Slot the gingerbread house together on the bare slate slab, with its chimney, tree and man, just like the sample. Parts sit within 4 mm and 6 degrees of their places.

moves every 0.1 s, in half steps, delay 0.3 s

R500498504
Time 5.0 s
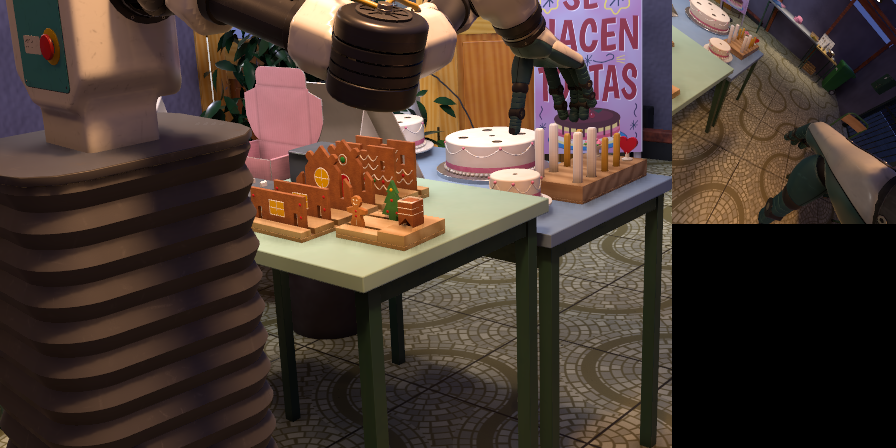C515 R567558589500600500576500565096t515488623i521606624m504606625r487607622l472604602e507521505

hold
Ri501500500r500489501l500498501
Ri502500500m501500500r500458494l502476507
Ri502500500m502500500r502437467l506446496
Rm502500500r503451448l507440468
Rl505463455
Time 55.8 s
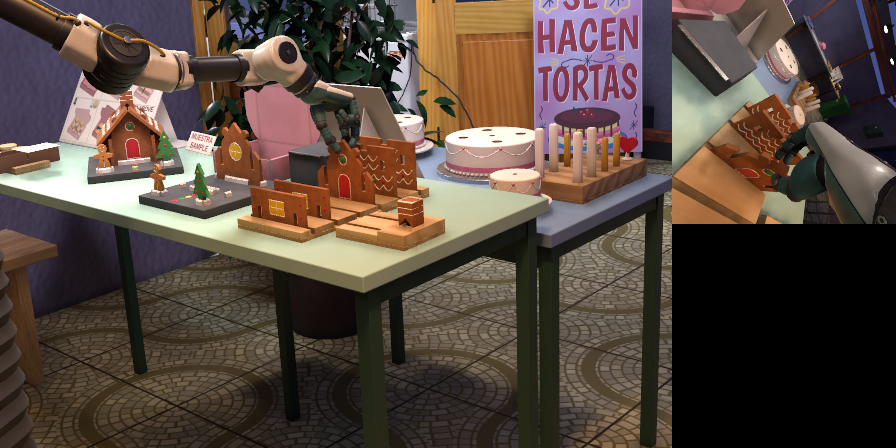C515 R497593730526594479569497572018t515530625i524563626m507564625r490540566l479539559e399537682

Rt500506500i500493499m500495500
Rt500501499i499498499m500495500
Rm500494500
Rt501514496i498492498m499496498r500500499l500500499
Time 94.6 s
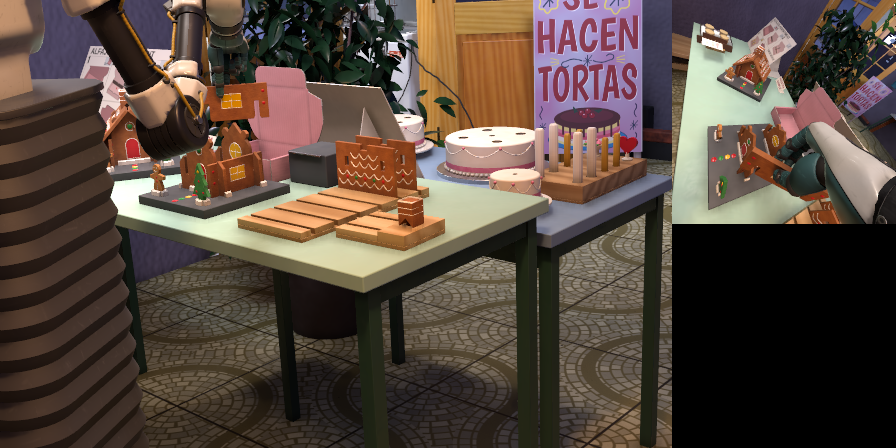C515 R436563744490599502490497599002t515536625i524553626m505554625r490540561l479538555e424565661

R455496569502460500500
R457496567502460500500
R457500567500460500500
R459516561500464500500
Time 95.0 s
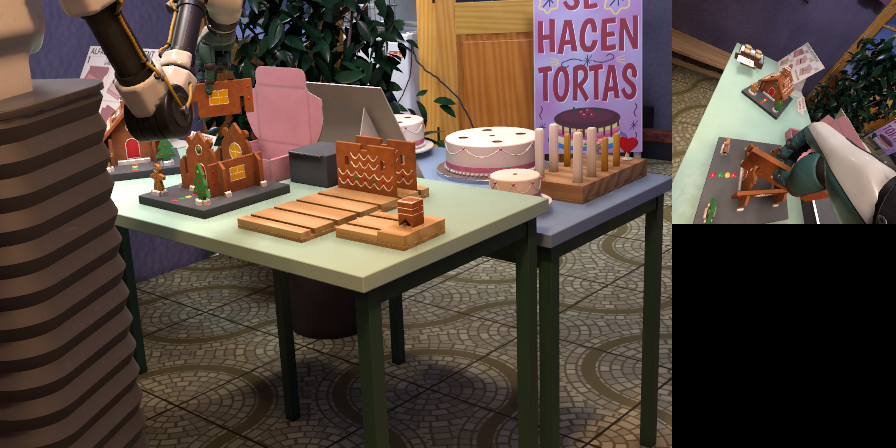C515 R427563758489599499462497592002t515536625i524553626m505554625r490540561l479538555e415560679

R463540555502468500500
R473564540502476500500
R486578518
R496566502
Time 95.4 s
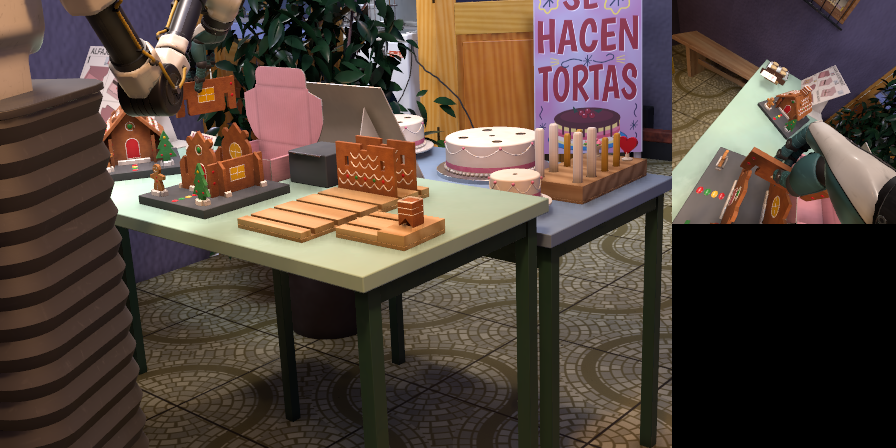C515 R419564772490599496438497578002t515536625i524553626m505554625r490540561l479538555e410552694

R498536496
R500510498
hold
hold
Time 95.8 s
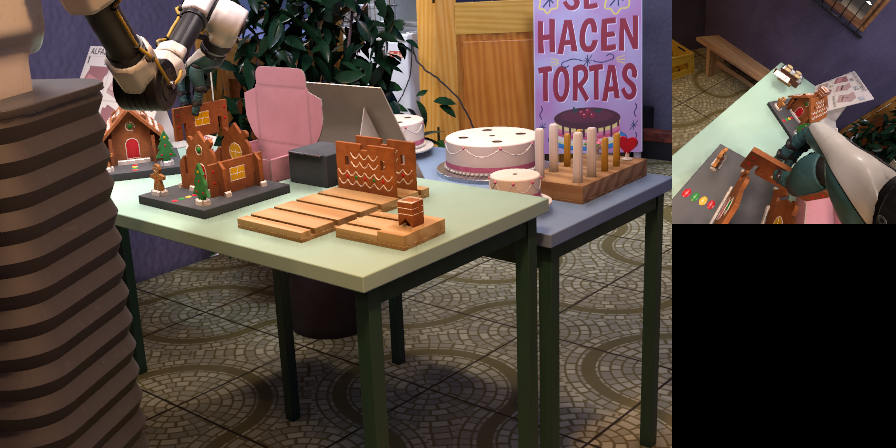C515 R416579777490599495429497571002t515536625i524553626m505554625r490540561l479538555e408551695

hold
hold
hold
R496494494
hold
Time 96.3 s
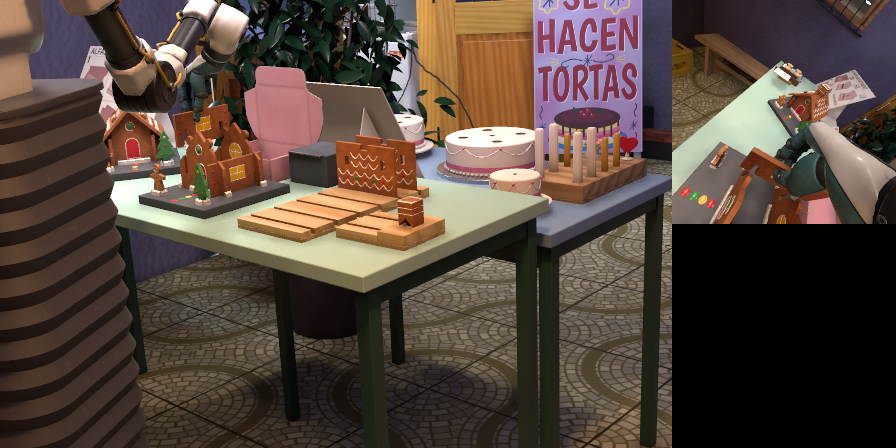C515 R416580777490599495430496571002t515536625i524553626m505554625r490540561l479538555e408552695

hold
R498496498
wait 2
R498516496500500498500
R498538496
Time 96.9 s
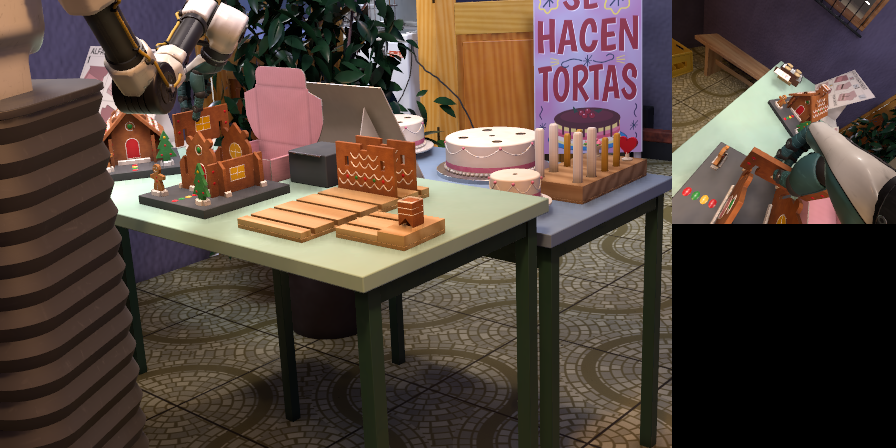C515 R416580777490599495430496571002t515536625i524553626m505554625r490540561l479538555e408552694

R496550496
R498542498
R498526498
R498510498
hold
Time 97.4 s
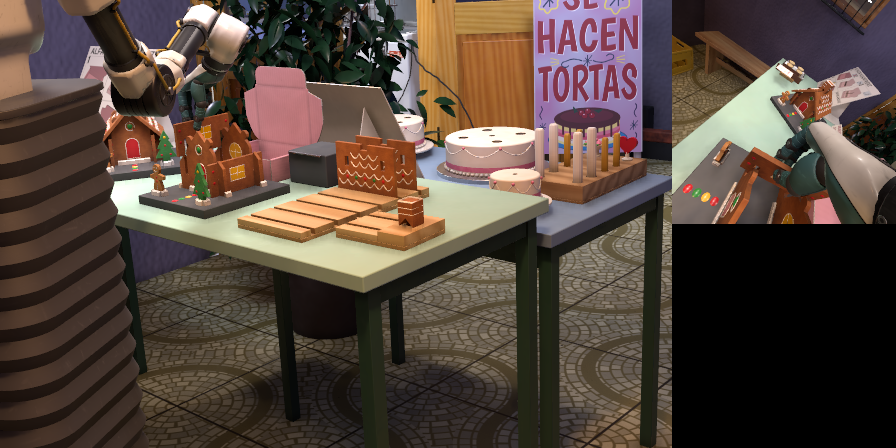C515 R416587776491599495430497571002t515536625i524553626m505554625r490540561l479538555e407553693

hold
hold
R498496500
hold
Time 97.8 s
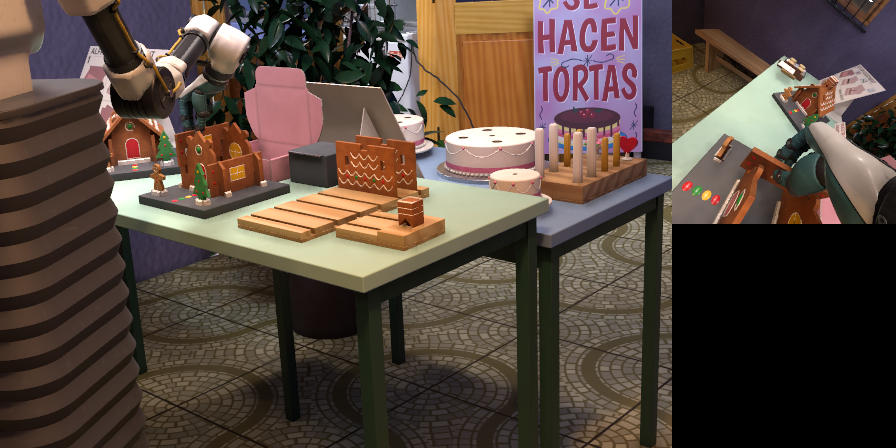C515 R416591776491599495430497571002t515536625i524553626m505554625r490540561l479538555e407554692

R498500500502500500500
R498504498
R498508498
R498510498
R498510498
R498508498
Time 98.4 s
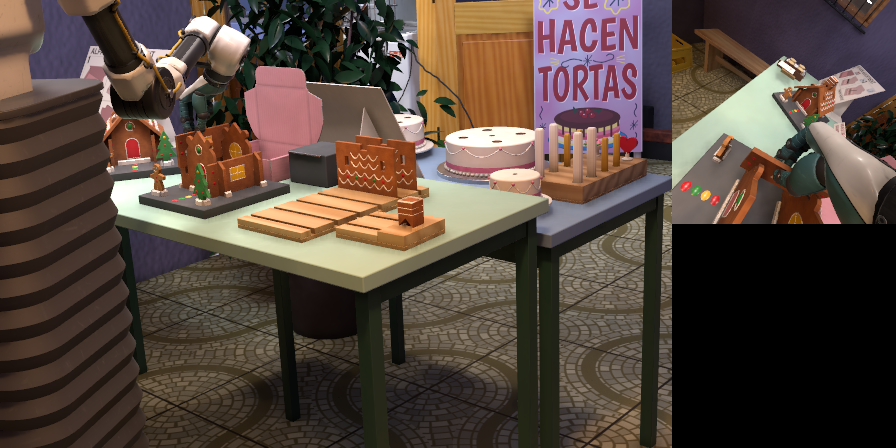C515 R416592776491599496430496571002t515536625i524553626m505554625r490540561l479538555e407554692

R498508500
R498508498
R498508498
R498510498
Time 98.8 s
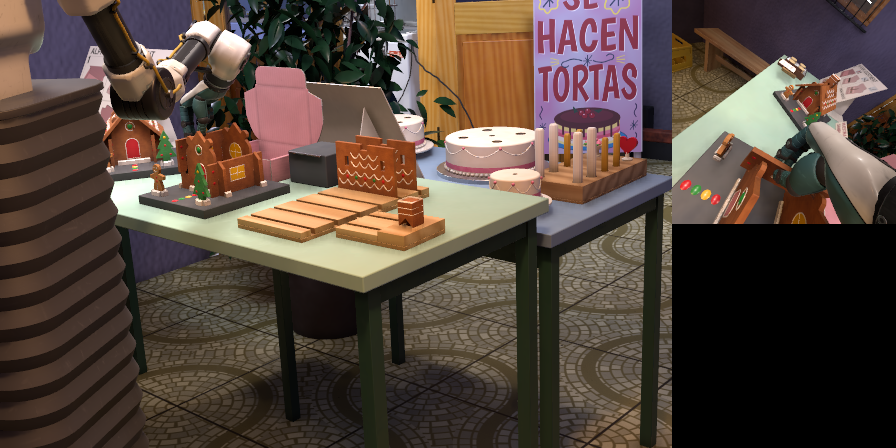C515 R416594777491599496430496571002t515536625i524553626m505554625r490540561l479538555e407554692

R498510500
R498508500
R498508498
R496508498
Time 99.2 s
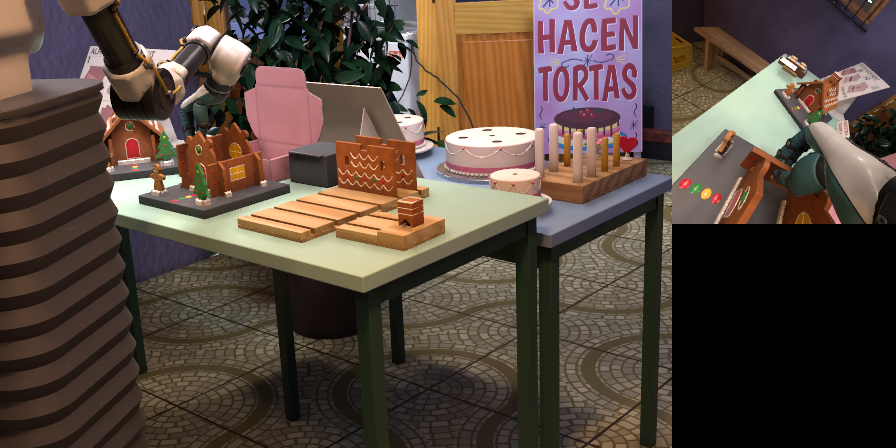C515 R416597777491599496430496571002t515536625i524553626m505554625r490540561l479538555e407554691

R496508498
R498508500500500500500
R498508500
R498508500
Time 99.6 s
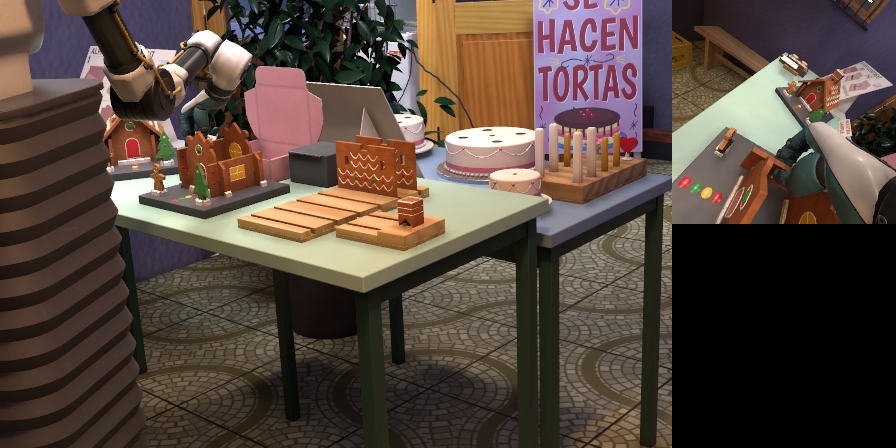C515 R416599777491599496430496571002t515536625i524553626m505554625r490540561l479538555e407554691

R496508498
R496508498
R498508498
R498508498
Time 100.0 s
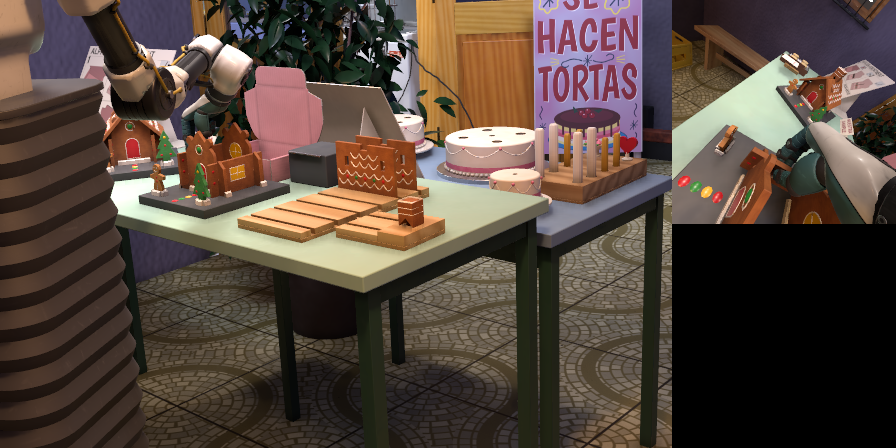C515 R416602777490599496430496571002t515536625i524553626m505554625r490540561l479538555e408554691

R498508500
R498508500
R498504500
R498496500
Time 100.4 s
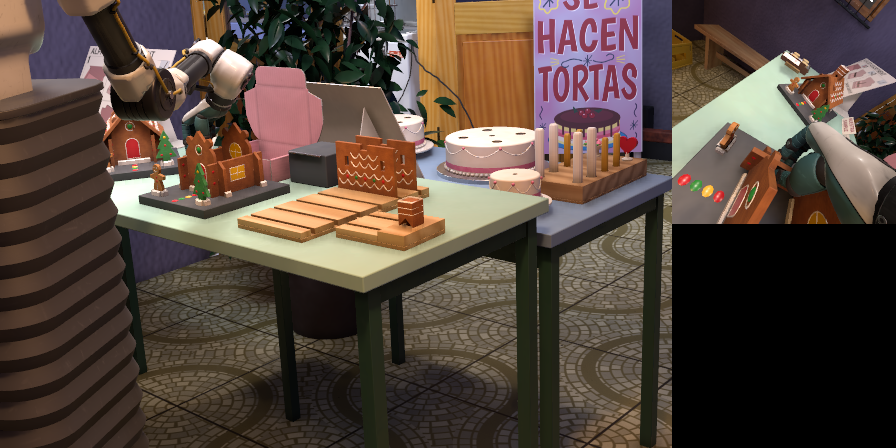C515 R416604776490599496430496571002t515536625i524553626m505554625r490540561l479538555e408554691

R498496498
hold
hold
hold
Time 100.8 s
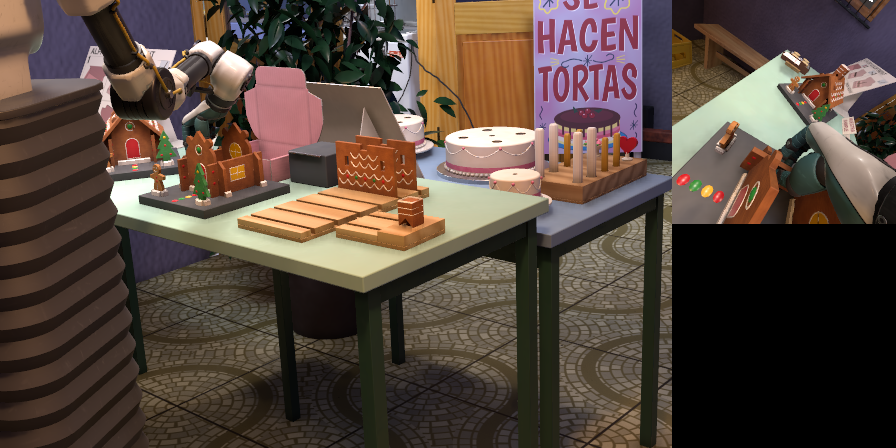C515 R416605777491599496430496571002t515536625i524553626m505554625r490540561l479538555e408554692

hold
Rt503525490i497488495m500490495
Rt501512496i498494498m500495498
Rt500499500i500501500m501500500
Rt500498500i500502500m500502500
Rt500496500i500504500m500504500
Rt500490500i500514500m499512500r500500501l500500501
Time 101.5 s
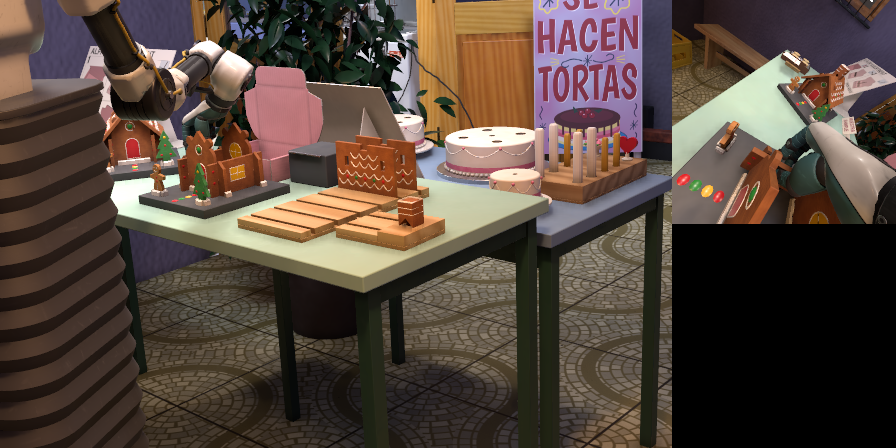C515 R416605777490599496430496571003t514536625i524554626m504554625r490540561l479538555e408554691

Rt501490499i499514499m501512500r500500502l500500503
Rt501495499i499509499m501508500
Ri500502500m502502500r500500502l500501503
Rt500501500i500499500r500500502
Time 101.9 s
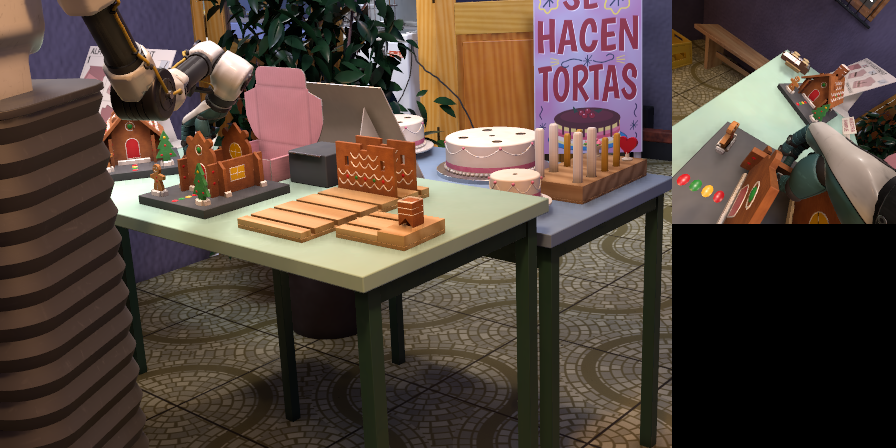C515 R416605777490599496430496571020t514528625i524563626m504563625r490540562l479538555e408554691

hold
Rr500500502l500500501
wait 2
R498470498t500498500i500503500m500503500r500501500
R498440498
R498412500t500498500
